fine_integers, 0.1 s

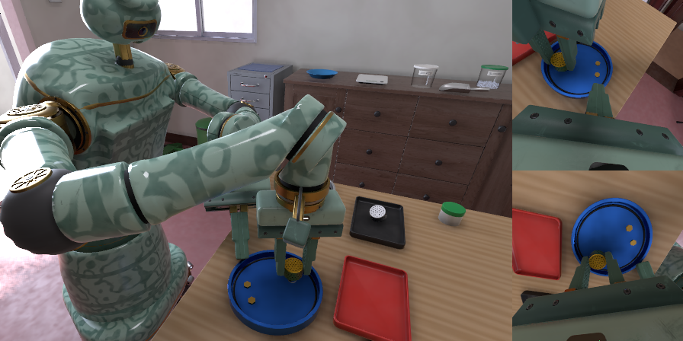R 661 -307 36, 0 -1 -100, -95 -30 0, 28. L 576 -296 31, 29 -69 -67, -92 -39 0, 0. Camera 685 -624 373, -22 84 -49, 97 26 1
66061,-30656,3620,25281,-18518,74,2847,57604,-29582,3125,20974,-13941,9403,0

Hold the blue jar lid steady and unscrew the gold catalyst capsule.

66113,-30675,3442,29323,-11095,92,1647,57788,-29598,2173,21137,-14017,9221,27
